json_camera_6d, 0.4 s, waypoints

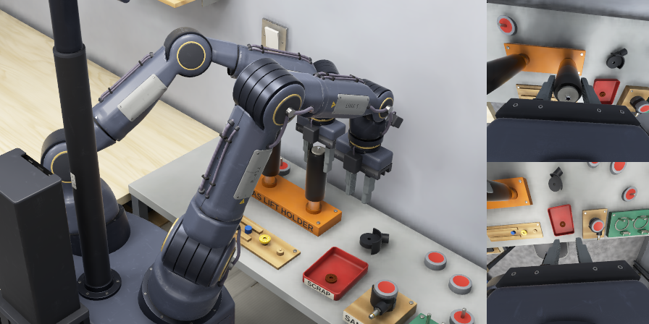R 239 64 1616, -1 81 58, 71 42 -56, 31. L 177 -1 1844, -1 82 58, 71 41 -57, 50. Base. Camera 1240, 1 -81 -58
{"right": {"position": [0.239, 0.064, 1.616], "rotation": [0.701, -0.406, 0.586, 0.713, 0.416, -0.565], "gripper": 0.031}, "left": {"position": [0.177, -0.001, 1.844], "rotation": [0.702, -0.405, 0.585, 0.712, 0.414, -0.568], "gripper": 0.050}, "base": [0.000, 0.000, 0.000]}

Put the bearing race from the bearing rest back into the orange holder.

{"right": {"position": [0.240, 0.064, 1.616], "rotation": [0.698, -0.407, 0.590, 0.716, 0.412, -0.563], "gripper": 0.031}, "left": {"position": [0.177, 0.002, 1.846], "rotation": [0.698, -0.407, 0.589, 0.716, 0.412, -0.563], "gripper": 0.040}, "base": [0.000, 0.000, 0.000]}
